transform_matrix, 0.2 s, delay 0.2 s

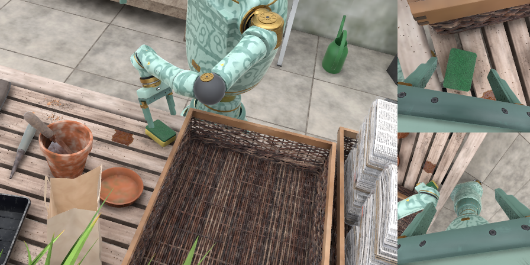R 471 -61 437, 0 0 -100, 0 -100 0, 110. L 399 190 87, -14 48 -86, 96 29 0, 94. Camera 1096 1272 1217, -46 -58 -67, -85 51 15
right matrix: 1.000 0.000 -0.002 0.471 0.000 -1.000 -0.001 -0.061 -0.002 0.001 -1.000 0.437; gripper: 0.110
left matrix: -0.256 0.956 -0.143 0.399 0.826 0.293 0.482 0.190 0.502 0.005 -0.865 0.087; gripper: 0.094

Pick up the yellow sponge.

right matrix: 1.000 0.000 -0.001 0.471 0.000 -1.000 0.000 -0.062 -0.001 0.000 -1.000 0.437
left matrix: -0.263 0.953 -0.149 0.397 0.824 0.302 0.480 0.191 0.502 0.004 -0.865 0.068; gripper: 0.084
